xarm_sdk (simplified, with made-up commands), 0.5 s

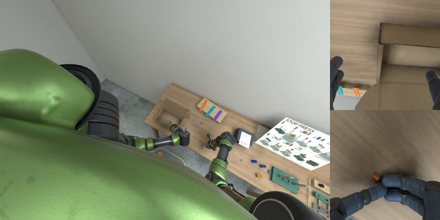R 371 -224 -1, 0 0 -100, 72 -69 0, 0, tips 0 -6 128, 12 5 130, -12 5 130. L 380 70 98, 50 2 -87, 2 100 4, 126, tips 0 75 145, 12 -74 147, -12 -74 146. Base. Camera 86 29 981, 38 21 -90, 48 -88 0
right.set_servo_cartesian([370.9, -223.5, -1.0, 180.0, 0.1, 46.5])
right.set_gripper_position(0)
right.move_thumb(0.0, -6.3, 127.7)
right.move_index(11.5, 4.9, 130.1)
right.move_middle(-11.5, 4.7, 129.7)
left.set_servo_cartesian([379.6, 70.0, 98.3, 177.5, 29.8, 177.5])
left.set_gripper_position(850)
left.move_thumb(0.0, 75.2, 145.3)
left.move_index(11.5, -73.6, 146.7)
left.move_middle(-11.5, -73.7, 146.5)
base.move(0.0, 0.0, 0.0)

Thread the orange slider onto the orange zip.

right.set_servo_cartesian([370.4, -223.3, 21.7, 180.0, 0.1, 46.5])
right.move_thumb(0.0, -4.1, 126.8)
right.move_index(11.5, 1.3, 129.0)
right.move_middle(-11.5, 3.5, 128.8)
left.set_servo_cartesian([379.6, 69.9, 98.3, 177.5, 29.8, 177.5])
left.move_thumb(0.0, 74.9, 145.2)
left.move_index(11.5, -74.0, 146.6)
left.move_middle(-11.5, -74.0, 146.3)
base.move(0.1, -0.1, 0.0)
